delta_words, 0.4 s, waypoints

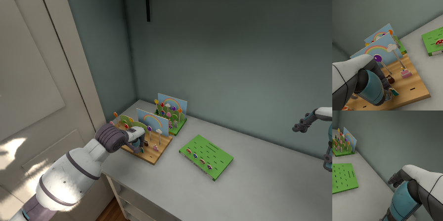R 444 361 305, 0 100 0, 13 0 99, 119, tips 21 -14 152, 30 130 154, 6 130 155. L -133 621 508, 5 99 12, -33 13 -93, 0, tips 21 -46 154, 25 -64 155, 9 -54 84. Base. Head 7 37. Camera 684, 0 61 79, 100 0 0

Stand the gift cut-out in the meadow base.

R right 0 L right 3 up 37 cw 1t501487496i501507497m500499496 B500500500
